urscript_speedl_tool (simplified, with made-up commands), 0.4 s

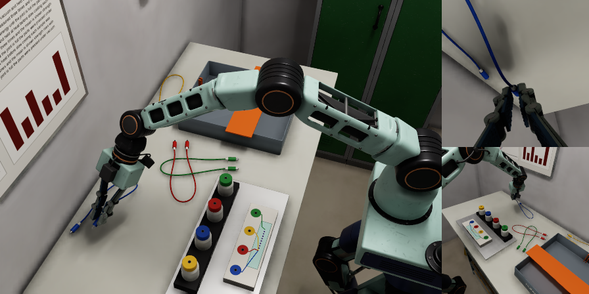R -307 999 662, -42 83 -35, 78 13 -62, 12. Base. Camera 1105, 0 74 67, 100 0 0

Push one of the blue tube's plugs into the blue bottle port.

speedl(in_tool([-0.004, 0.145, -0.147, 0.20, 0.95, -0.45]), a=5)
rq_move(255)
set_base([0.000, 0.000, 0.000])
